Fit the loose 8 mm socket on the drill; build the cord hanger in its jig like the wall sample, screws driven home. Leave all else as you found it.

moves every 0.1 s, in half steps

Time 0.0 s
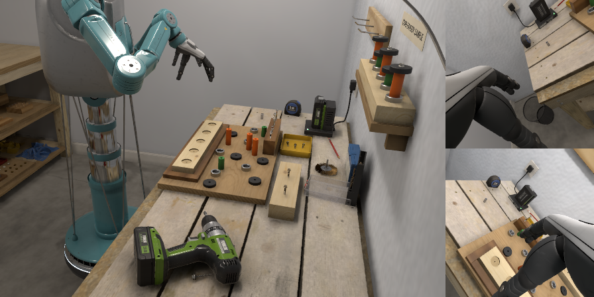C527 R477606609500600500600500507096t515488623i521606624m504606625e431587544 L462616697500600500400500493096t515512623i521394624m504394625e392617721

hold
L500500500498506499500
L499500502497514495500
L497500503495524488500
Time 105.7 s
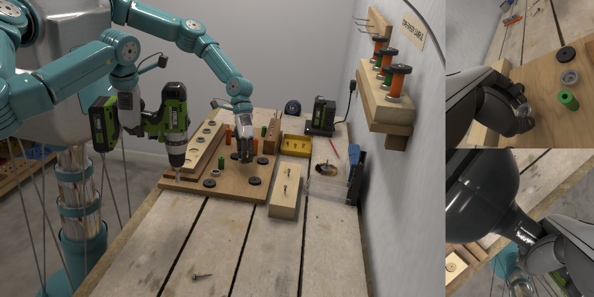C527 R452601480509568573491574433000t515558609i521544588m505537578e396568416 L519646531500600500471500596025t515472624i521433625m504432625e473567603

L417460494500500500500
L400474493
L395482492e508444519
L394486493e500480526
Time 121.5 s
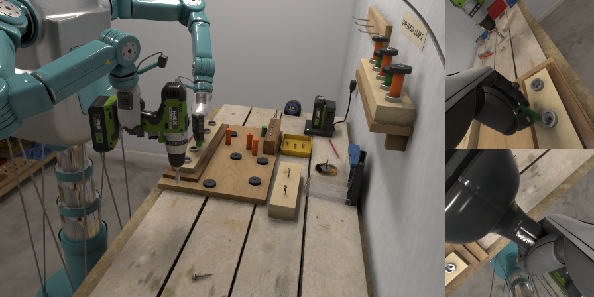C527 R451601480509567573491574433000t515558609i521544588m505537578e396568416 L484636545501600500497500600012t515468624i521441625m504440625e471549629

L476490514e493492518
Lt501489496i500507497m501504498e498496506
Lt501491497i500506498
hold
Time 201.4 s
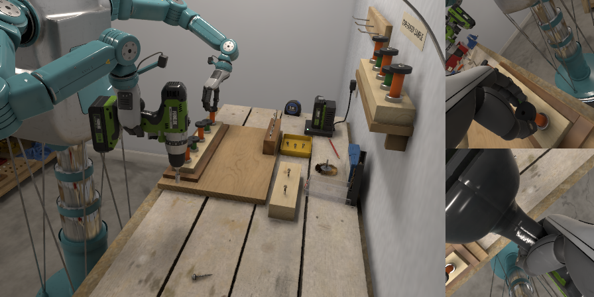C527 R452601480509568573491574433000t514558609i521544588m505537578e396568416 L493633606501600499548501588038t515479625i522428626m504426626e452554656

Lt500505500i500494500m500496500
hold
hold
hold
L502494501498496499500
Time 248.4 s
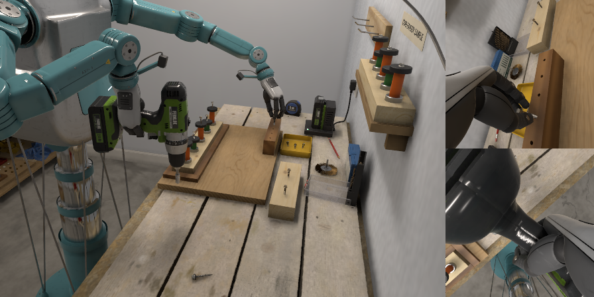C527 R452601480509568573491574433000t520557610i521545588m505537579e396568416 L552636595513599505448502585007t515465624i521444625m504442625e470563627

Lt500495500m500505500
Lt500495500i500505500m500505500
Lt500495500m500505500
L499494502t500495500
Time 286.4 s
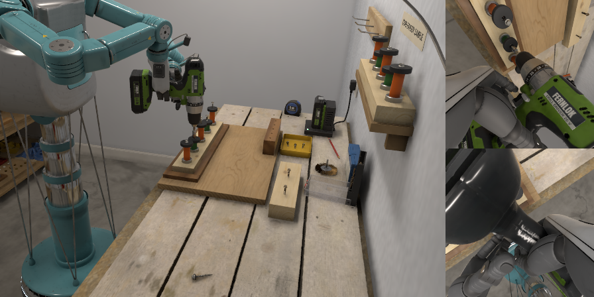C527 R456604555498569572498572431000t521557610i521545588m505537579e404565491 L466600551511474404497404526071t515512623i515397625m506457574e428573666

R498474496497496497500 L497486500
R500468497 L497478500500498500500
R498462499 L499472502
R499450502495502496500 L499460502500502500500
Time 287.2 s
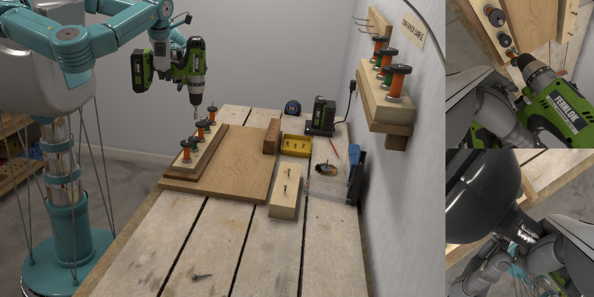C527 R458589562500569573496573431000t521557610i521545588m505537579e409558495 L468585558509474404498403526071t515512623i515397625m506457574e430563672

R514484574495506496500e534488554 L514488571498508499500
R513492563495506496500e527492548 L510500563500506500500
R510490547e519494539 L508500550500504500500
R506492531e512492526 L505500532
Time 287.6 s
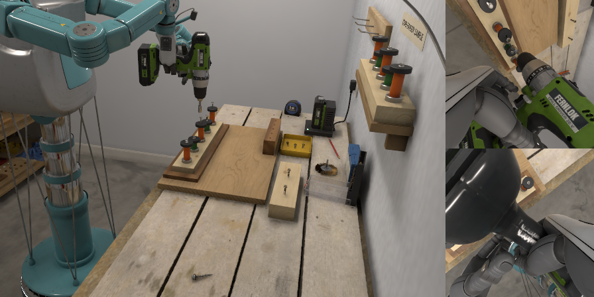C527 R461588575503569573494573432000t521557610i521545588m505537579e415557505 L470585570505474404499403526071t515512623i515397625m506457574e427566682

R500492518495502496500e507492514 L502498520
R499492507e503494505
Re500494500
hold
hold
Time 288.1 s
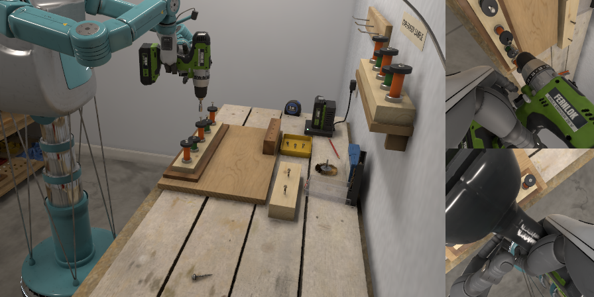C527 R461589577503569573493573432000t521557610i521545588m505537579e416557508 L471585571505474404499403526071t515512623i515397625m506457574e426566684

L499500502
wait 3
L497498500
L497496500
hold
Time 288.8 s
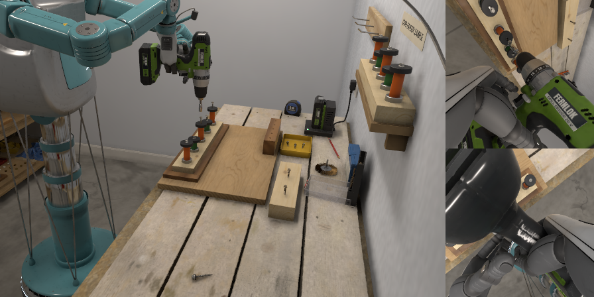C527 R461589577503569573493573432000t521557610i521545588m505537579e416557508 L471585572505474404499403526071t515512623i515397625m506457574e426566684

L497496500
hold
hold
L497500500
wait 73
R499494494497498495500 L500498497
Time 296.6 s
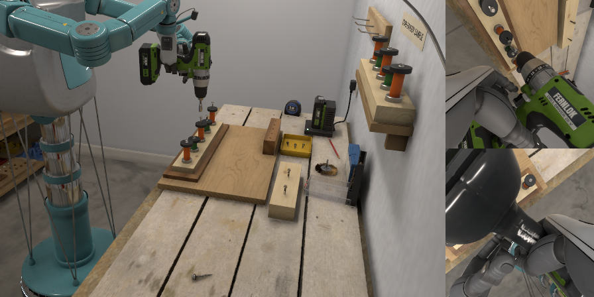C527 R461589577503569573493573432000t521557610i521545588m505537579e416557508 L471584571505474404499403526071t515512623i515397625m506457574e426566684

R500498490 L501498496
R500504490 L501504496
R499506494 L498510499
R498504499 L497508500
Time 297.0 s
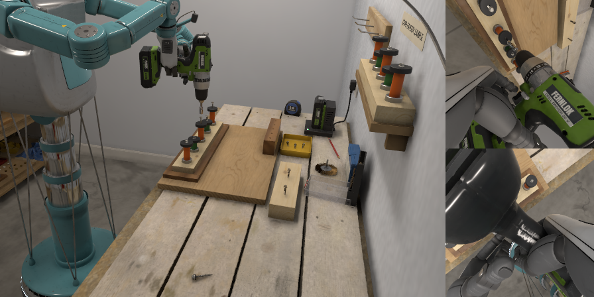C527 R462591576503568573494573432000t521557610i521545588m505537579e415559506 L471585571505474404499403526071t515512623i515397625m506457574e426567683

R498500499495500496500 L499502502
R497498497e498496496
R498496496e498496496
R500494497e498494496
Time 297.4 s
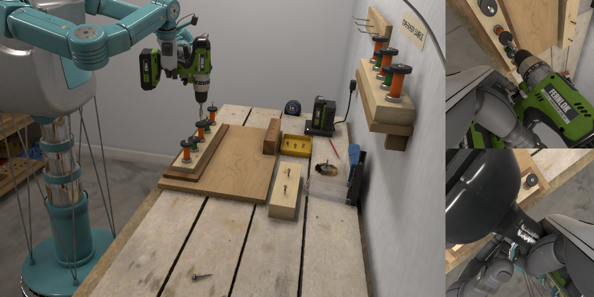C527 R462593576503568573494573432000t521557610i521545588m505537579e415559506 L471586571505474404499403526071t515512623i515397625m506457574e426567683

R498494499e502494501
R498492499496500499500e500494500
Re500494500
R498492499495500496500
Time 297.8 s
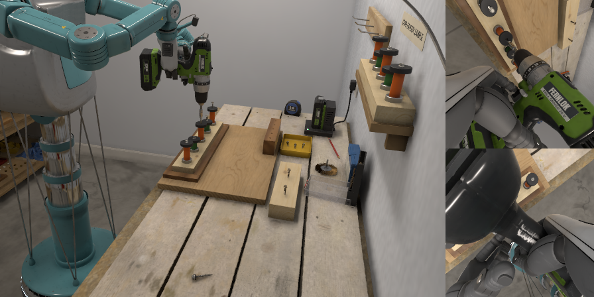C527 R462593576502568574493574433000t521557610i521545588m505537579e415559506 L471586571505474404499403526071t515512623i515397625m506457574e426567682

hold
L497498500
Li500497499
hold
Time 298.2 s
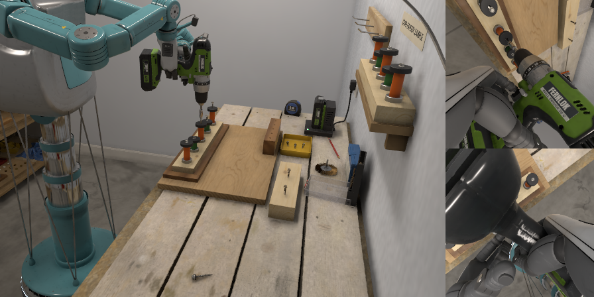C527 R462593576503568574494574433000t521557610i521545588m505537579e415559506 L471586571505474404499403526071t515512623i515396624m506457574e426567682

Li500497499
Li500499500
L497492500
R497492497496500499500 L497478500
R497496497496500502500 L497472500
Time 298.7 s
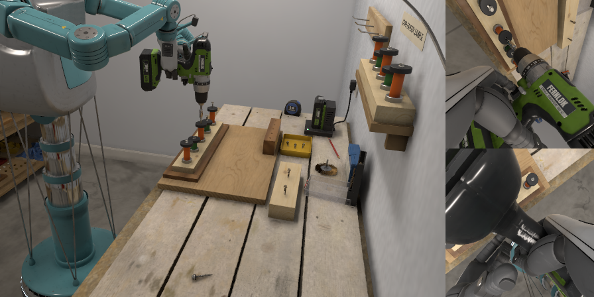C527 R462593576503568574494574433000t521557610i521545588m505537579e415559506 L471585571505474404499403526072t515513623i515393623m506457574e426566683

R497500497496498505500 L499474502i500503501
R498504499 L499480502
R498510499495500503500 L499486502i500509504
R498512499 Li500512505
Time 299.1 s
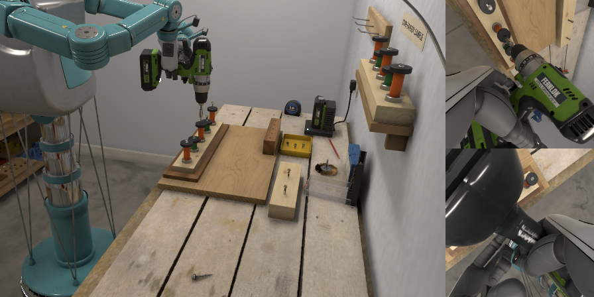C527 R462593576501568573493573432000t521557610i521545588m505537579e415559507 L471581571505474403499403526077t515513623i516385620m506457574e426564683

R497512497 L500498500i499515506
R498514499499500504500 L500500500i499517506
R500512497 L501500498i499518506
R498512499 L500500500i499519507
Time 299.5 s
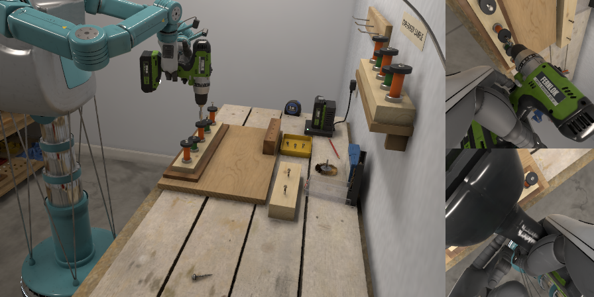C527 R461595576501568573493573432000t521557610i521545588m505537579e415560507 L471582571505474403499403526076t515513623i516387621m506457574e426565683

R498510499 L500500500i499520506
R498510499 L500502500i499521507
R500510497 L500502500i500523507
R498510499 L498500499i500523507
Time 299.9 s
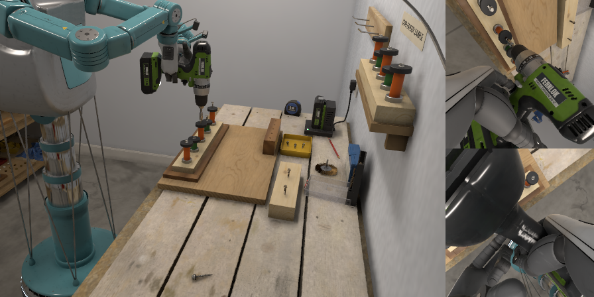C527 R461596576501569573493573432000t521557610i521545588m505537579e415561507 L471584571505474403499403526074t515513623i515389622m506457574e426566683

R498510499 L498498499i500523506
R498510499 L498496499i500524506
R498510499 L498496499i500524506
R496510499
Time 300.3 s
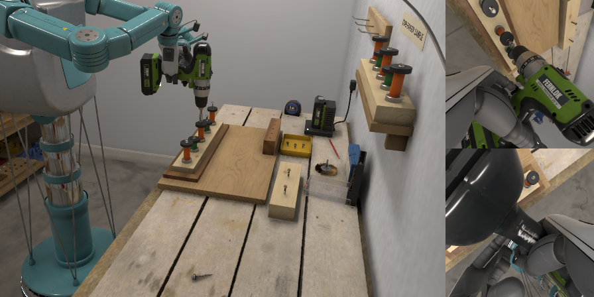C527 R462597576500568573492573432000t521557610i521545588m505537579e415561507 L471586571505475403499403525073t515513623i516393623m506457574e426567683

R496510499 L500492497i499523505
R496510499 L500492497
R496510499 L498490499
R496510499 L498490499i500523505
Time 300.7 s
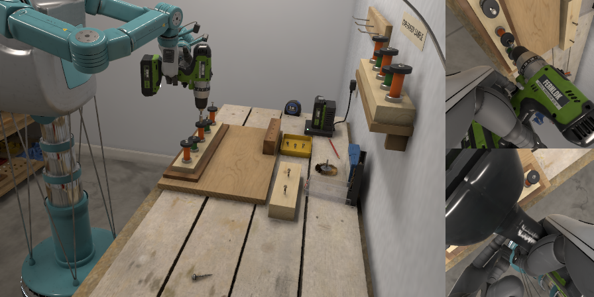C527 R462598576500568573492573432000t521557610i521545588m505537579e415562507 L471587571505475403499403525073t515513623i515393623m506457574e426567683

R497510500 L498492499
L497494497
R496508499499502502500 L497496497i500524505
R496506499 L498496499
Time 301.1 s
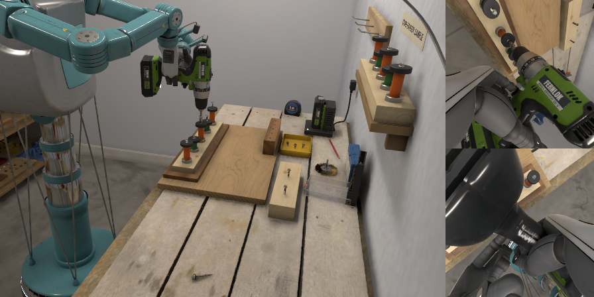C527 R462598576501569573493573432000t521557610i521544588m505537579e414562507 L471588571505475403499403525071t515513623i515396624m506457574e425568683

R497504500500500500500 L500498497
L500498497i500520504
R498504499497500500500 L498498499i500518503
R498502499 L498498499i500516503
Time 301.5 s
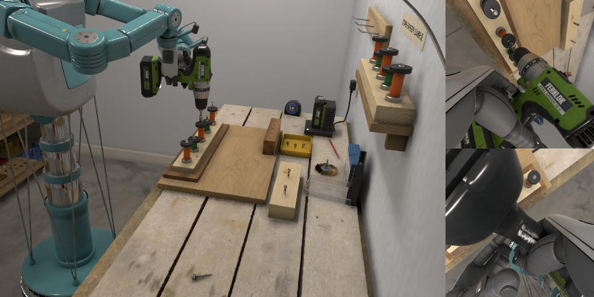C527 R462598576501568573493573432000t521557610i521545588m505537579e414562507 L471589571505475403499403525069t515512623i515400625m506457574e425569682

L498500499i500514503
L498502499i501512502
R498500499500500500500 L498502499i501510502
R498500499 L498502499498498499500i501508501
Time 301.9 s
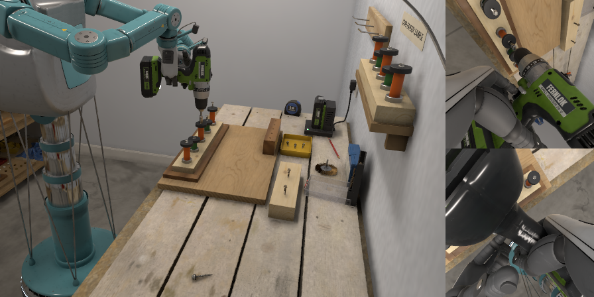C527 R461599576501569573494573432000t521557610i521545588m505537579e414562507 L471590571505474403499403526068t515512623i515402626m506457574e425570682

R498500499498500499500 L500502497i500506501
R498498499 L498504499500498500500i500505501
R498498499497498500500 L498504499500498500500i501503500
R500498497e500496497 L498510499i501502500
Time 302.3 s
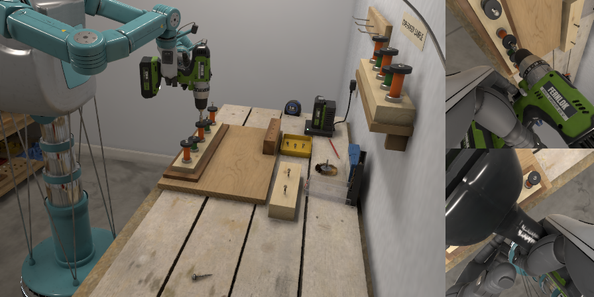C527 R461599575501568573495573432000t521557610i521545588m505537579e414562506 L471591571506474404498403525068t515512623i515402626m506457574e425570682

Re501494498 L500520497500498500500i501500499
L500522497i501497499
R501498498499500502500 Li501494498
L499508502i500491497
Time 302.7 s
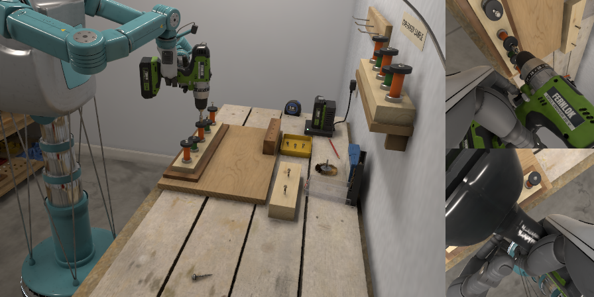C527 R461599575500568573496573432000t521557610i521545588m505537579e414562506 L471594570507474404498403526067t515512623i516404626m506457574e424572681

R501496498 Li500491497
hold
hold
hold
L500502500
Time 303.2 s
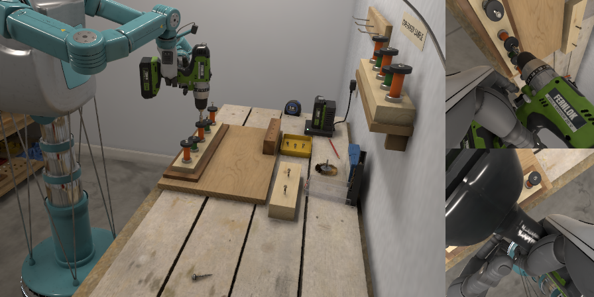C527 R461599575500568573496573432000t521557610i521545588m505537579e414562506 L471595570507474404498403526070t515512623i516399625m506457574e424572681

hold
L500502500
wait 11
R501496498497500500500
hold
hold
hold
hold
hold
hold
hold
hold
hold
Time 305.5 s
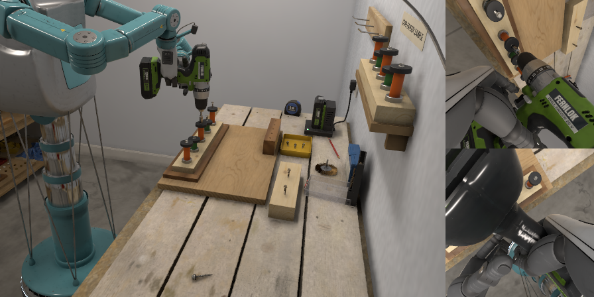C527 R461599575500568573496573432000t521557610i521545588m505537579e414562505 L471595570507474404498403525070t515512623i516399625m506457574e424573681

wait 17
R500496500
hold
hold
hold
hold
hold
hold
hold
hold
hold
hold
hold
hold
hold
hold
R500494497497498500500 L498498499500498500500
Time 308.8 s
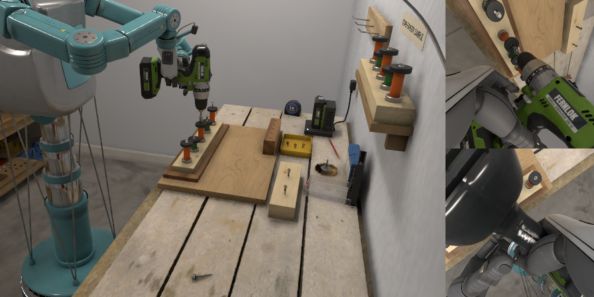C527 R461599575500568573496573432000t521557610i521545588m505537579e414562506 L471595570508474404498403525070t515512623i516399625m506457574e424573681

R501492496496496499500 L500498497500496500500
R499490494497496497500 L500496497498494499500
R499486494497494495500 L497494497497494500500
R498480493497494495500 L496490499500494500500
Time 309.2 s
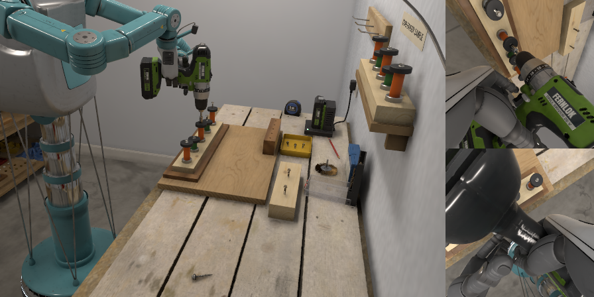C527 R461599574498568573498573432000t521557610i521545588m505537579e414562505 L471594570511474404497404526070t515512623i516399625m506457574e424572682

R497474495 L496486499
R498468496497498497500 L498478499500498500500
R500466503 L499474504
R505468525495504496500 L505476525500502500500
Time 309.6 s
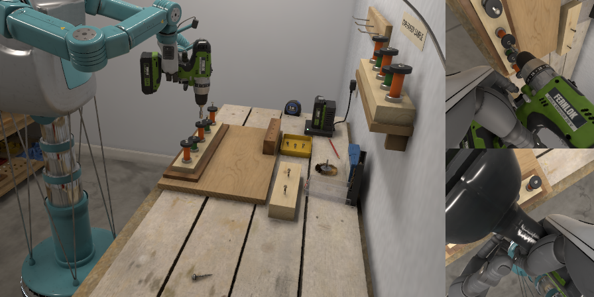C527 R461594574497568574499574432000t521557610i521545588m505537579e414560505 L471590570513474404497403526070t515512623i516399625m506457574e426568683

R511476550494506495500 L511484550500506500500
R514482571494508495500 L514490568500508500500
R516488578495508496500e523486563 L517496576500510500500e476508535
R514492568497508495500e519488559 L515500567498508499500e481506529
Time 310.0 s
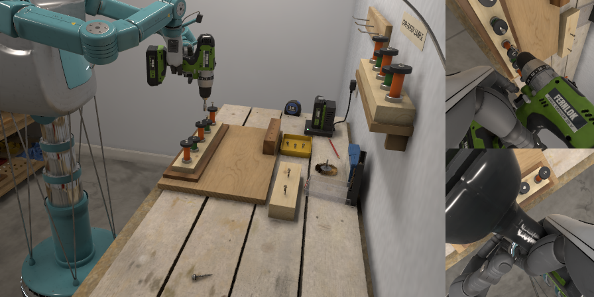C527 R465592590501568574495574432000t521557610i521545588m505537579e419558517 L474588584507474404498403526070t515512623i516399625m506457574e422569690

R511496553495506496500e512488549 L511502553498506499500
R506500531e506494531 L505508532500504500500
R503500515e501496514 L503508518
R500498503e501498506 L501506506
